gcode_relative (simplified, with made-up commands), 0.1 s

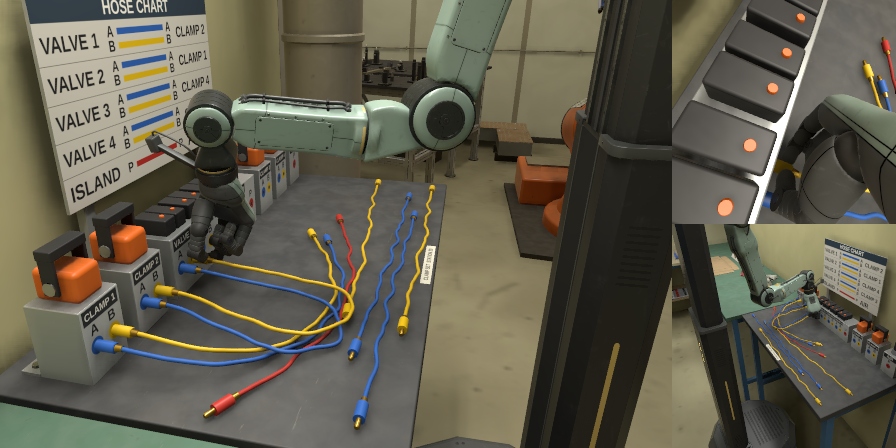R 544 117 44, 21 40 -89, -17 -88 -44, 0, tips 21 44 128, 24 71 131, 8 54 76, -14 52 67. Base. Camera 155 866 462, 19 -90 -39, -98 -21 0

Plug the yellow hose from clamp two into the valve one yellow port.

G91 G1 X3.0 Y-0.5 Z0.5 A0.6 B0.9 C-1.9 S0.0
